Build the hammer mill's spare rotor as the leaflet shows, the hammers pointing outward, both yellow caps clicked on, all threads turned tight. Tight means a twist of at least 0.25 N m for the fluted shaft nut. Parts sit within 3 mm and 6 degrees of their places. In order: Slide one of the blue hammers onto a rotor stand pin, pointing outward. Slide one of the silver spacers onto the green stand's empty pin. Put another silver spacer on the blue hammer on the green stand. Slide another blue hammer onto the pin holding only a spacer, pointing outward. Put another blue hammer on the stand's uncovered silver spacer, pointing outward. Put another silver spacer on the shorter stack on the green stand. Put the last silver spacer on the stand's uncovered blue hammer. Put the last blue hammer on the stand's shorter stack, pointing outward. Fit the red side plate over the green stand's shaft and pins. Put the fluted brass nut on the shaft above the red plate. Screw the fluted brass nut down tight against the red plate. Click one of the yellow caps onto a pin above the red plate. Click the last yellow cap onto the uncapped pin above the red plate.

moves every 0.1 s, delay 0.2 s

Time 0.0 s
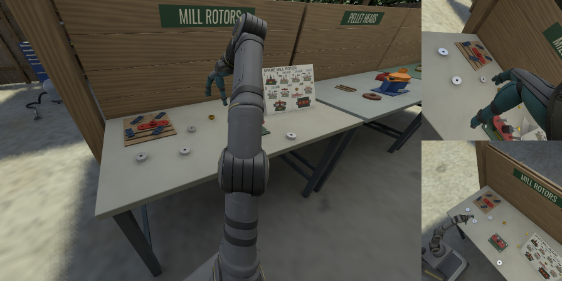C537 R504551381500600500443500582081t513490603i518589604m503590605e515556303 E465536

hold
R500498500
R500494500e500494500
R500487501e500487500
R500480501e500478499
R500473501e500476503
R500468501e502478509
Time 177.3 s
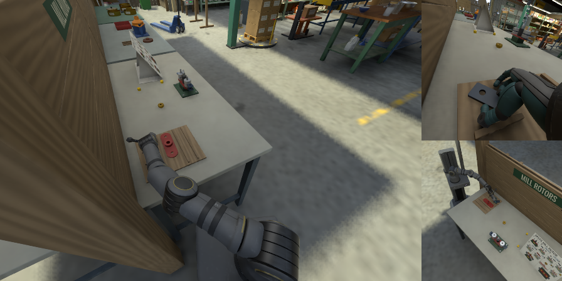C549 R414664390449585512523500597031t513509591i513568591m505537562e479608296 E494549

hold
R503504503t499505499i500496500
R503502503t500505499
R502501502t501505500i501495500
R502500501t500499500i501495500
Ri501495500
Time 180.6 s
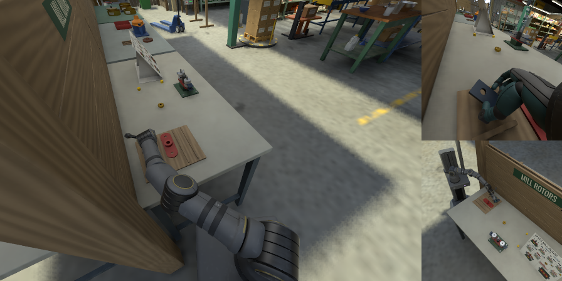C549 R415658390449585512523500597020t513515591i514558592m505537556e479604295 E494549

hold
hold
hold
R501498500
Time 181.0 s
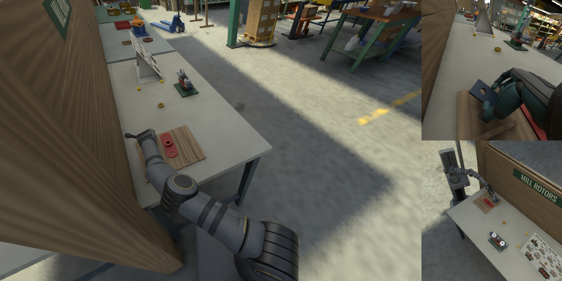C549 R415658390449585512523500597020t514516591i514558592m505537554e479604295 E494549

R501498499
hold
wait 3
R501497500
R501494500
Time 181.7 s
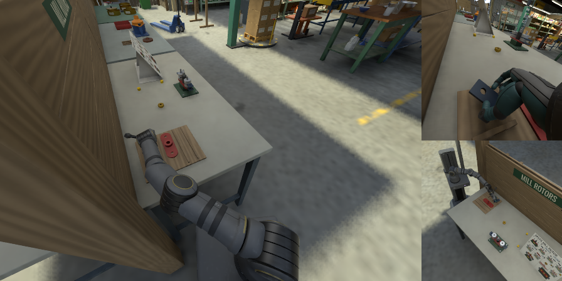C549 R415658390449585512523500597020t514516591i514558592m505537554e479604295 E494549

R501489500
R502486500
R505484499500500499500
R510484498500499498500
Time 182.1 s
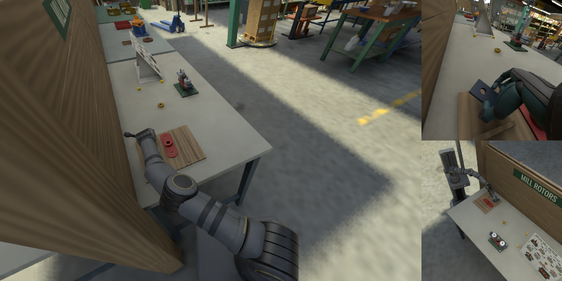C549 R415656390449585512523500597020t514516591i514558592m505537554e479603294 E494549

R519486495499497496500
R529490491499494495500
R538495487498492493500
R544499484498491492500
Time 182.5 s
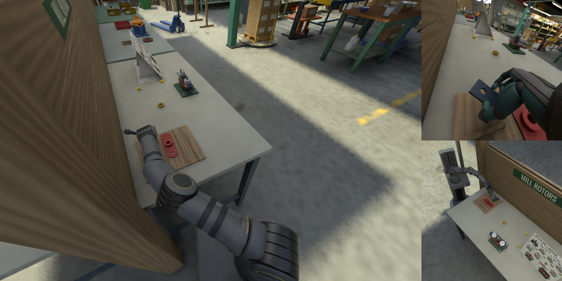C549 R419651389451587511521499598020t514516591i514558592m505537554e479598292 E494549

R546501483499491491500
R547501482499490491500
R547501482499490490500e521462495
R547501482499490490500e524465497
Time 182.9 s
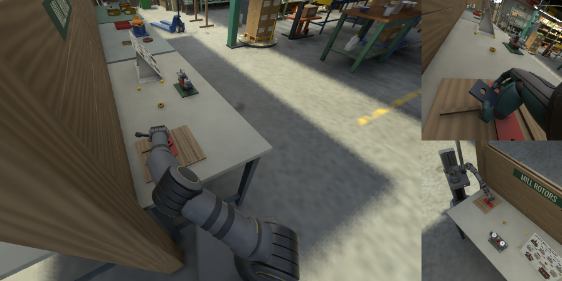C549 R433651384458591505511499599020t514516591i514558592m505537554e482583288 E494549

R546501482499490490500e525468498
R546500482500490491500
R546500481500490491500
R545500481500490491500
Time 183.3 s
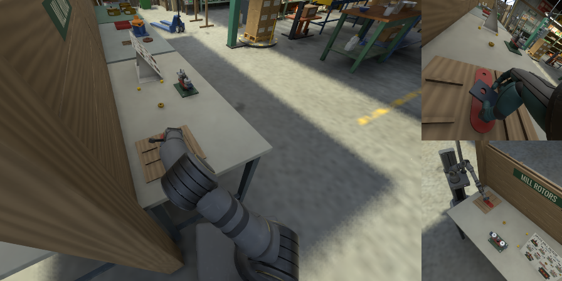C549 R449651377468595501499499600020t514516591i514558592m505537554e490570287 E494549

R543502482500491491500
R539503483500492492500
R531505487500494493500
R522506491500495495500
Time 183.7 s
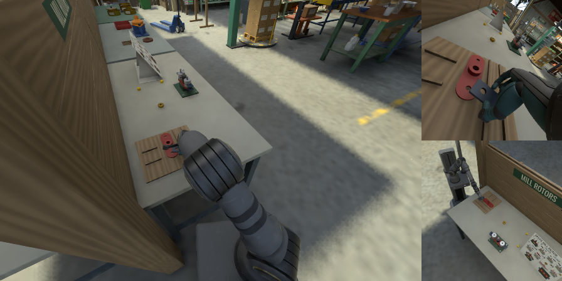C549 R464652371478598498488499599020t514516591i514558592m505537554e501560288 E494549

R512506495
hold
R503502500
hold
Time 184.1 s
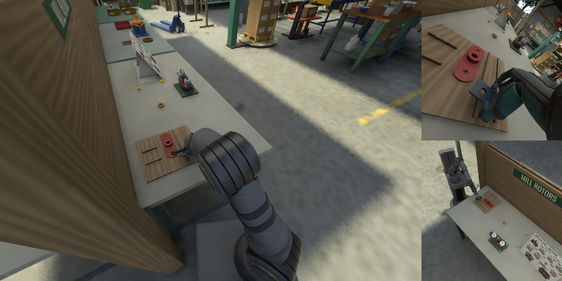C549 R471654368484599498482499598020t514516591i514558592m505537554e508557289 E494549

hold
hold
hold
R501505500501500500500
R501510500501500499500
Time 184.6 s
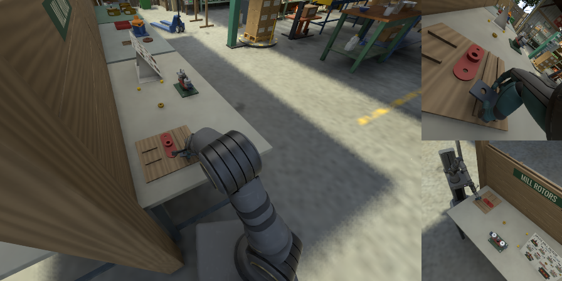C549 R472655368484599497482500598020t514516591i514558592m505537554e508557289 E494549

R502514500
R501513500501500499500
R502510500
R501507500
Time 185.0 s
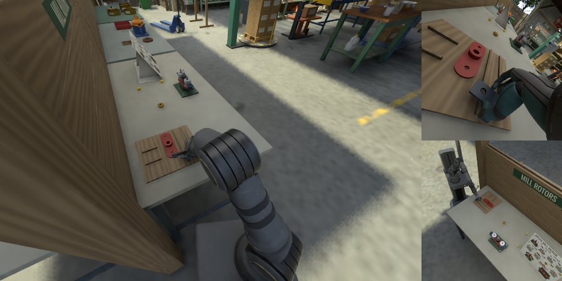C549 R472658368485599498482499598020t514516591i514558592m505537554e508557291 E494549

R501504500
hold
hold
Ri500495499m500501499
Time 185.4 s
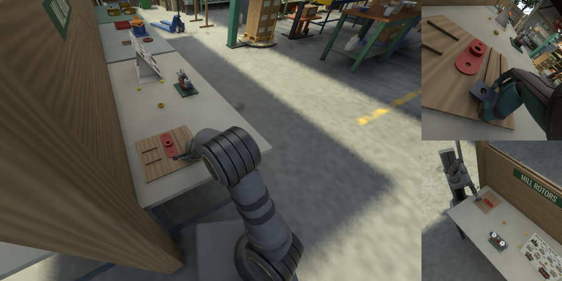C549 R472661368485599499482498598020t514516591i514558592m505537554e509558294 E494549

hold
hold
hold
R501500500t500502499i501496499
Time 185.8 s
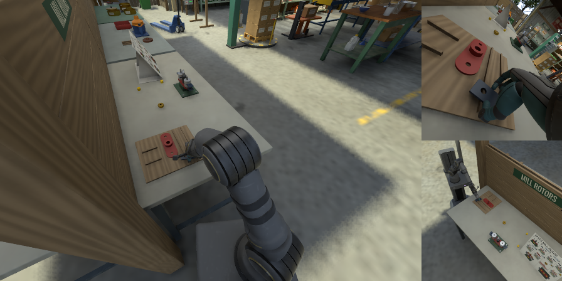C549 R472661368485599499482498598020t514516591i514559592m505538553e509558294 E494549

Rt500501500i500499500
Rt500499500i500501500
Rt500498500
Rt500497500i500502500
Rt499497500i499503500
Rt498495500i499508499m500499502
Rm500499505
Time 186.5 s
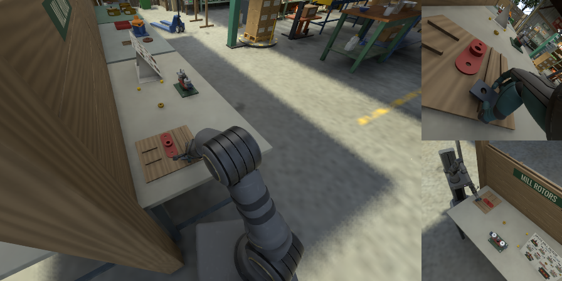C549 R472661368485599499482498598023t514514591i514560592m505538553e509558294 E494549

Rt499499499
Rt501500500m500500505
Rt501501500m500500505
hold
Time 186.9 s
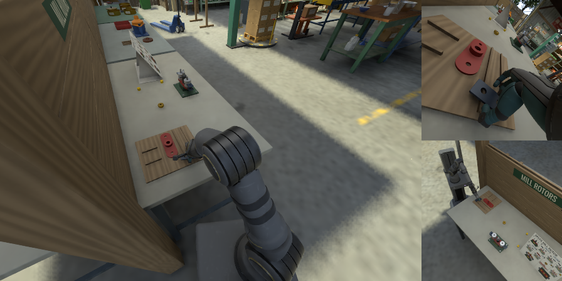C549 R472661368485599499482498598029t512510591i513567591m505537557e509558294 E494549

Rm500500503
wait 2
R501496500
R501491500
R502480500500500498500
